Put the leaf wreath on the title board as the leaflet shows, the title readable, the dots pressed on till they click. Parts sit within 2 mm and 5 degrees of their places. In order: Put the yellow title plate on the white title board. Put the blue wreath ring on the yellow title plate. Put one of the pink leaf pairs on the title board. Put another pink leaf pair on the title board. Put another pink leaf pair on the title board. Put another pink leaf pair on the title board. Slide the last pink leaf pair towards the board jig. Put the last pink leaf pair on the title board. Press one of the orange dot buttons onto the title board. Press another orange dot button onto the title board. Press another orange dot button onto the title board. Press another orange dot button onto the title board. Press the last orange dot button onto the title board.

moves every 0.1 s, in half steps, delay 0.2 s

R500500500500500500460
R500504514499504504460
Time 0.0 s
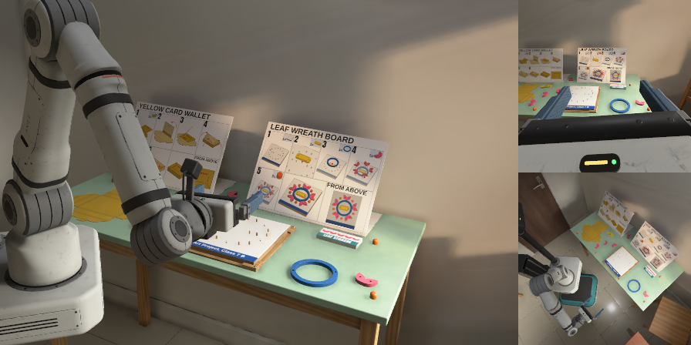C520 R489588466539507592592493462110e422515456

R500512540496508513460
R498518568493512521460
R498524588490514527460
R499526598486514528467
R499528603483514528500
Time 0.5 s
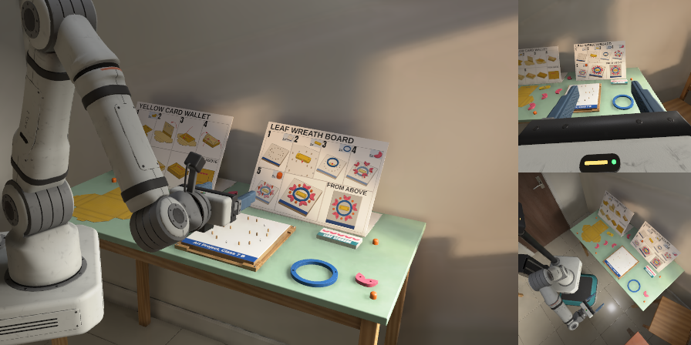C520 R489591475543514589590501456079e419512462

R498530605482512527500
R495530605482510524500
R495530605483506523500
R492530605483506520500
R491530603483506520500
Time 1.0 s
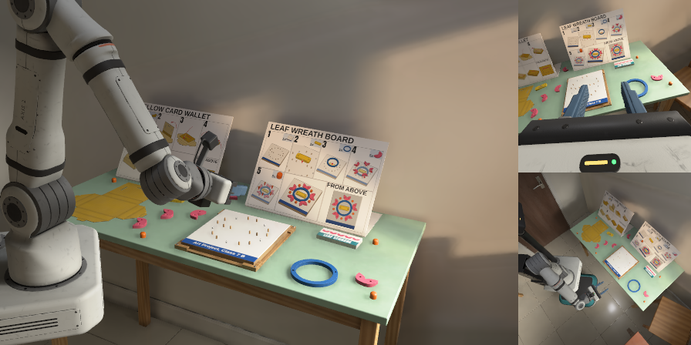C520 R489599505546539580582515445050e405506481

R488530603485504518500
R485530603485504518500
R485532603485504516500
R482530603483504514500
R481532602483504514500
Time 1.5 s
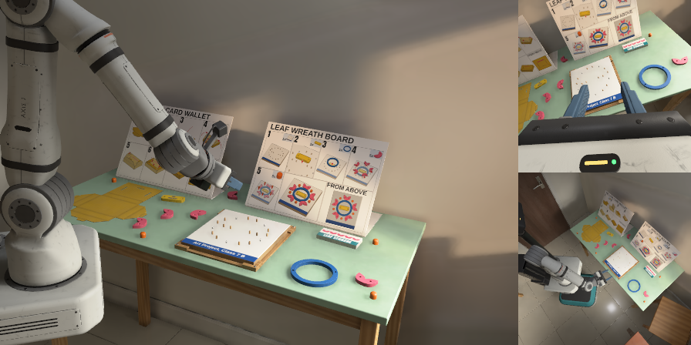C520 R486607532541557571577520439050e399505488

R479530601485504513500
R477530601486506511500
R472530602486508511500
R470532602485510510500
R470532599484510507500
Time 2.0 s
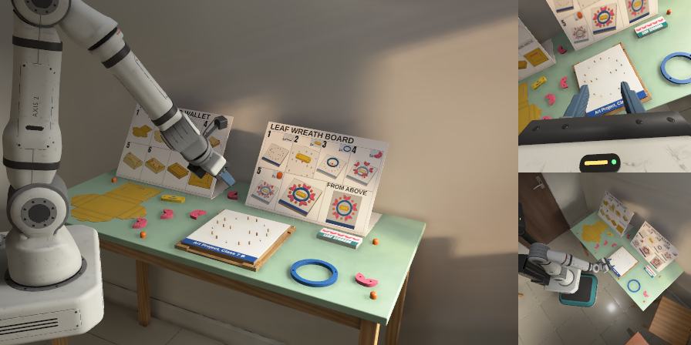C520 R481615558537570560571520433050e402506493

R468532598484512507500
R467532596484514504500
R462532595484514502500
R458532591486516500500
R457530589487518499500
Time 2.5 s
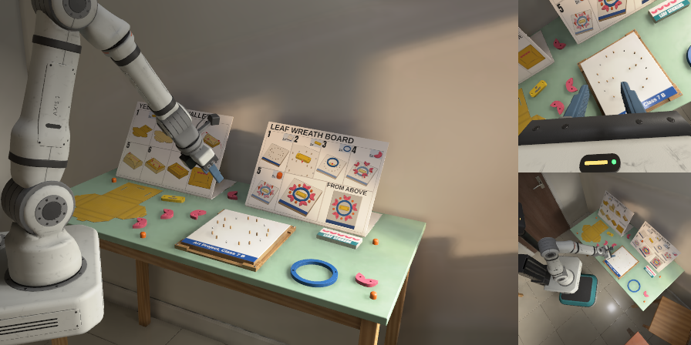C520 R472624583540580545562513422050e408508508

R457530587489518497500
R455530585489520497500
R454530581490522496500
R451530581491522494500
R450530580493524493500
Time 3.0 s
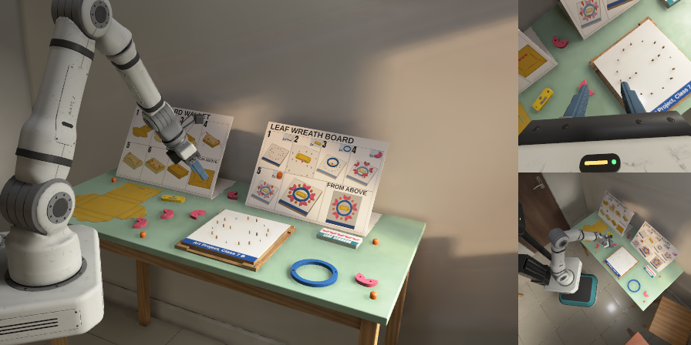C520 R461632605548583528547502412050e407516529

R448530578494526492500
R447530577496526490500
R443530575497526489500
R441530574500528489500
R440530573503530489500
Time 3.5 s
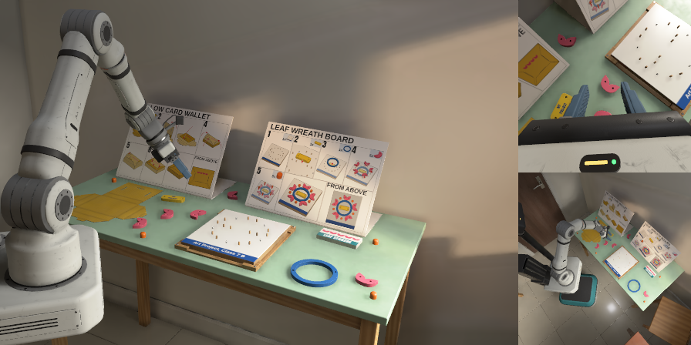C520 R447640625559580511525495403050e401529551

R443532573503532489500
R444536571504534490500
R452540565506532491500
R464542554506528491500
R475538540506524494500
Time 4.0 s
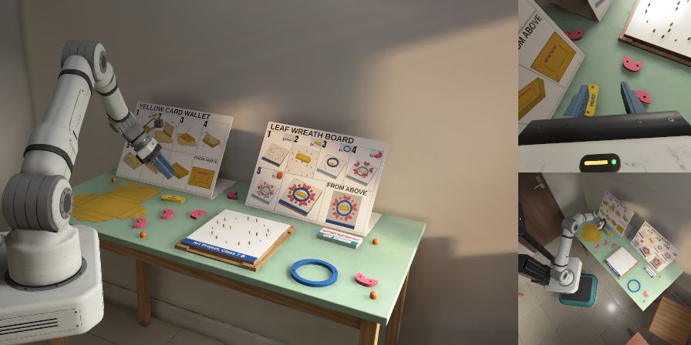C520 R434648642566575496499496400050e393545568

R483532528504518496500
R493520518504512496500
hold
R500502503
hold
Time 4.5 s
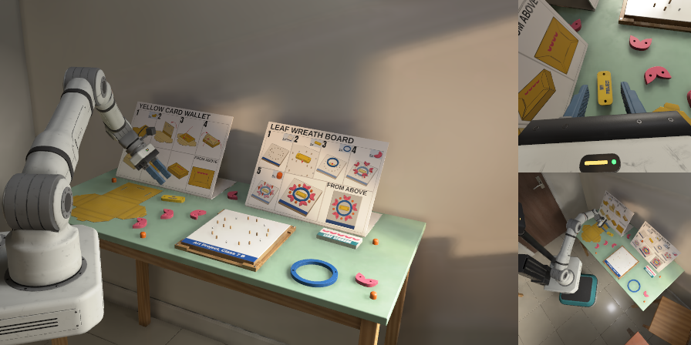C520 R429656650568572487482500402050e389563578

hold
R513518498
R525538497
R530554496499502501500
R524552496
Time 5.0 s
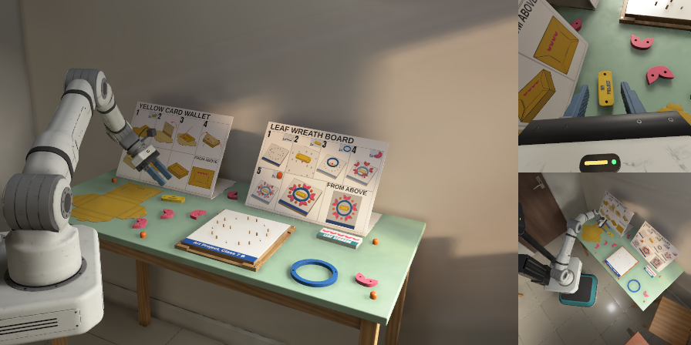C520 R432660650568572487482500402050e390566579

R514542497
R506532500
R500524500
R500520500
hold
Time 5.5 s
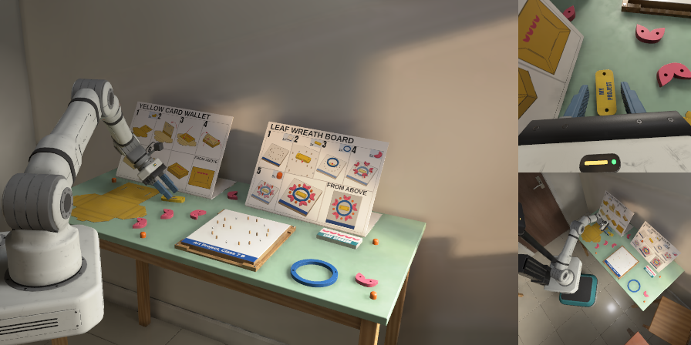C520 R435670649568572486481499402050e392572582

R500504500
hold
hold
R500500500500500500473
hold
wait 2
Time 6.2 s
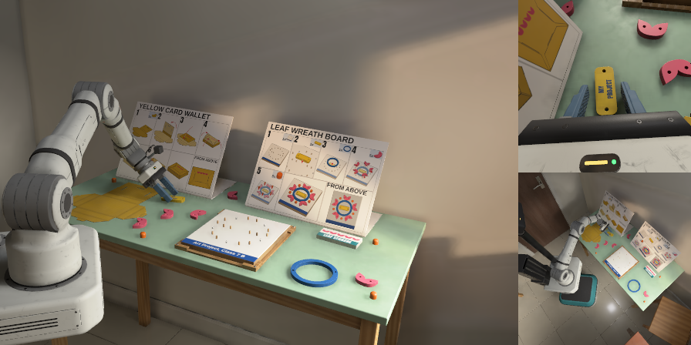C520 R435672649568572487481499402047e392573582

hold
hold
R501488499
R501468499
R510446487500502500490
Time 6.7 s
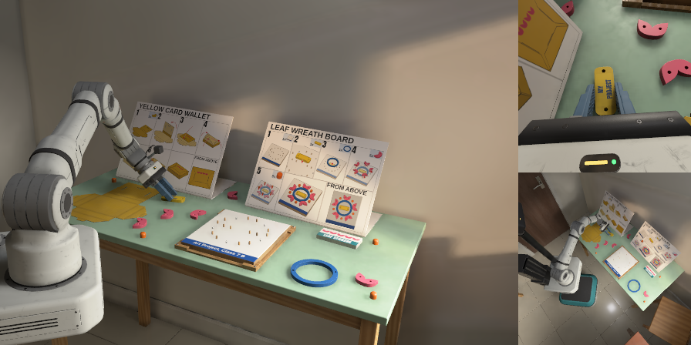C520 R435672649568572486481499402031e392573582

R527434470500506500500
R546438450500508500500
R562454432500510500500
R572472422500510500500
R574486419500510500500
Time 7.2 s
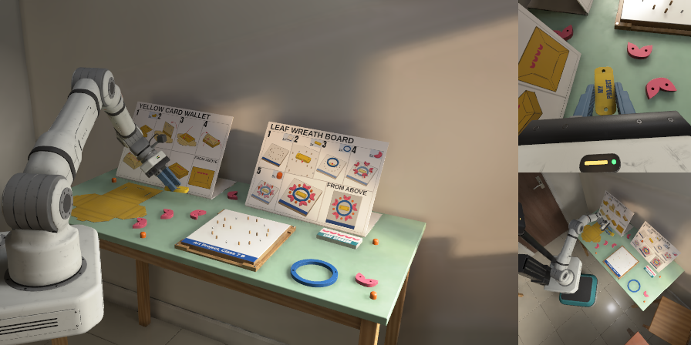C520 R441658642567572484477500403030e397558576

R576496417499510499500
R576500417499510499500
R576500417500510500500
R576498417500510500500
R576498417500510500500
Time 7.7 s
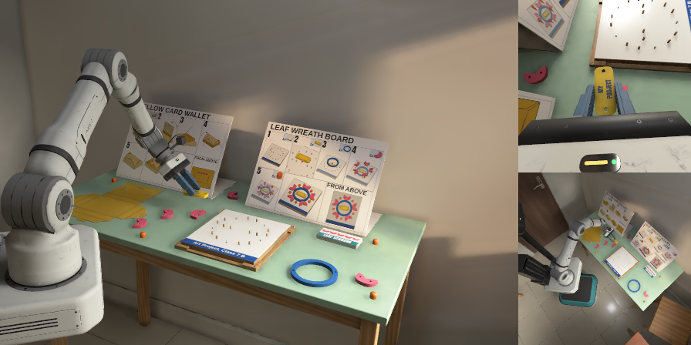C520 R461656621566572478469500405030e409547567

R576500417499510499500
R574500416497510500500
R574502419500510500500
R569504425500508500500
R559510435500508500500
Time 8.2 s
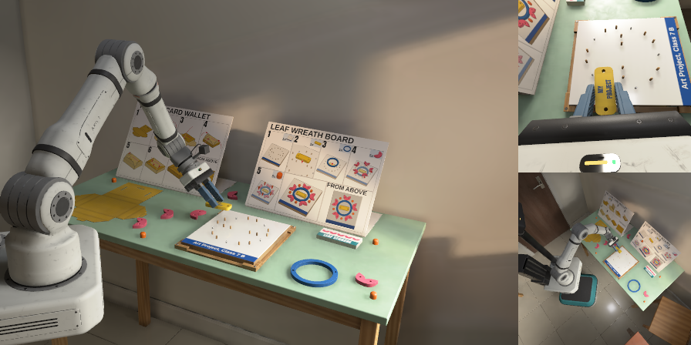C520 R480656600564572472461499408030e421542559

R545512452
R531512466500504500500
R518510479
hold
R501500499
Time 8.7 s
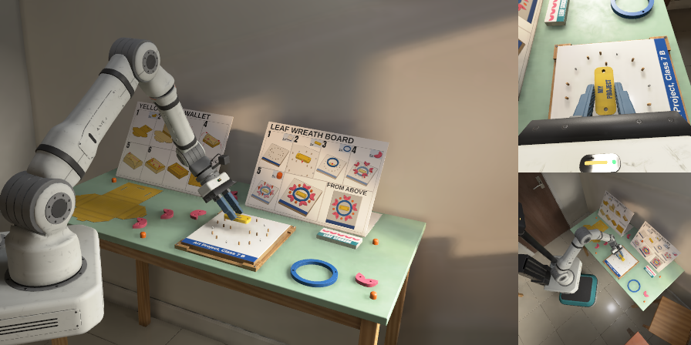C520 R493659586562572469456499410030e428541555

hold
hold
R503510500
R504520499501500499500
R504522499
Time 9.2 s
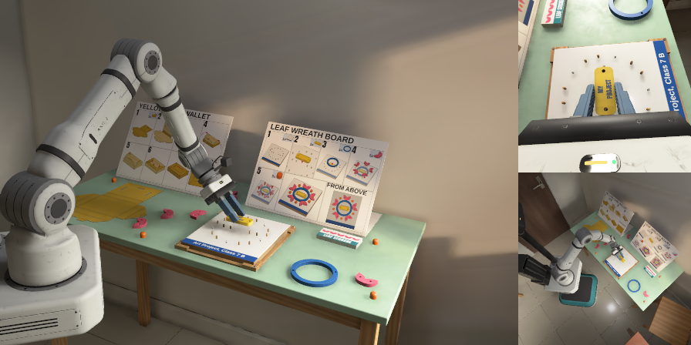C520 R493659585562572469456499410030e429542555

R501518499
R501512499
R501512499
R500514500
R499516499
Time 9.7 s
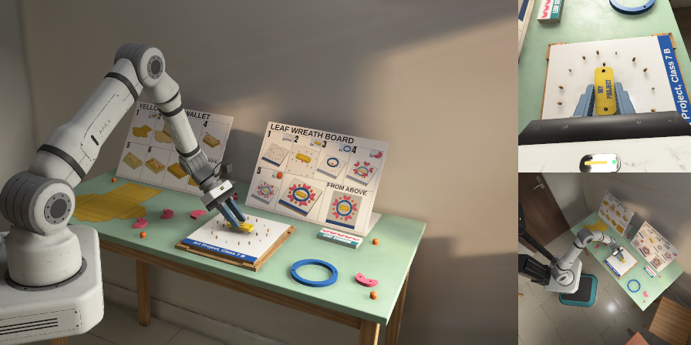C520 R494664585562572470456500410030e430545557

R500514500
hold
hold
hold
hold
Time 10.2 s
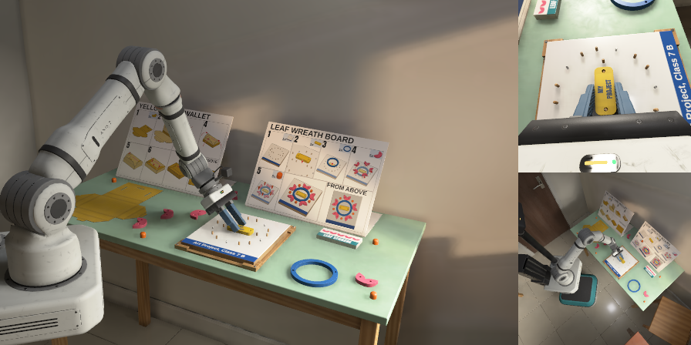C520 R494666585562572470456500410030e431546558

R500500500500500500513
hold
hold
hold
R500488500
R503466497
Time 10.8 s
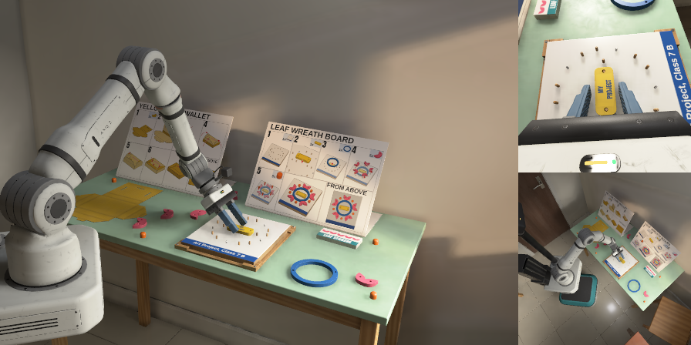C520 R494666585562572470456500410043e431546558

R520452486501494499500
R548454466500486500500
R573468446500482500500
R587480437500478500500
R590492434500476500500
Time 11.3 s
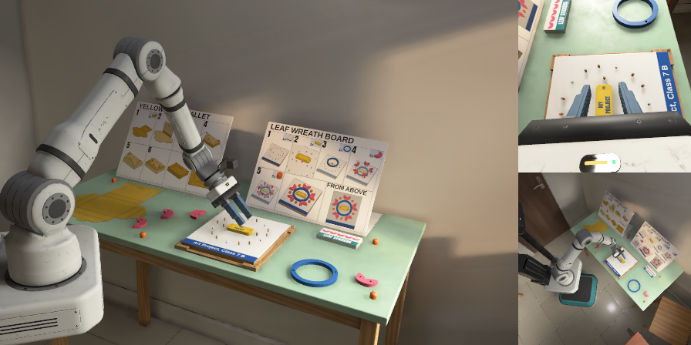C520 R503657579565572475463500407043e433539549

R593496434500476500500
R594500433499476499500
R593502434499476499500
R587506437500478500500
R579514443500480500500
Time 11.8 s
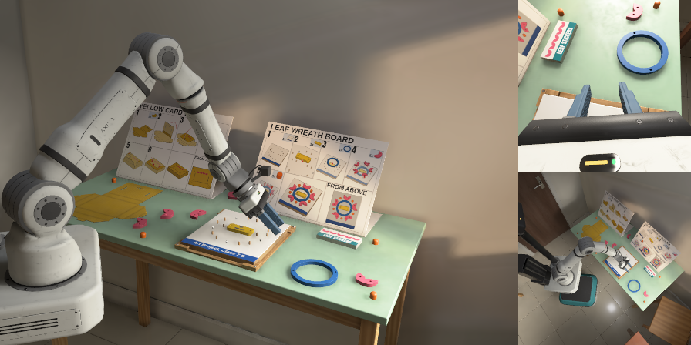C520 R526656562568572488484500401043e446536535

R563522453500484500500
R545526469501486499500
R528518483501492499500
hold
R501502499
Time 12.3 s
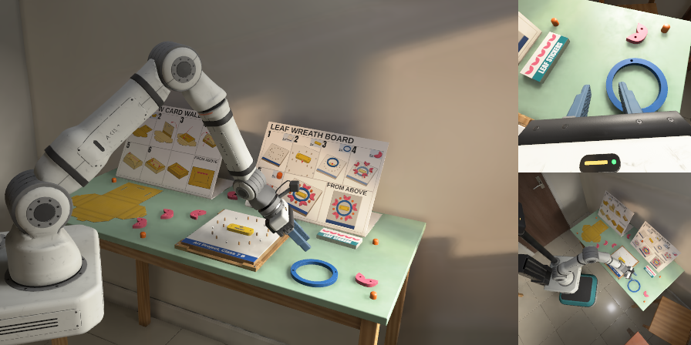C520 R541661551569572498497500400043e456540527

hold
hold
R513516496500498500487
R525534491
R523542491500498500500
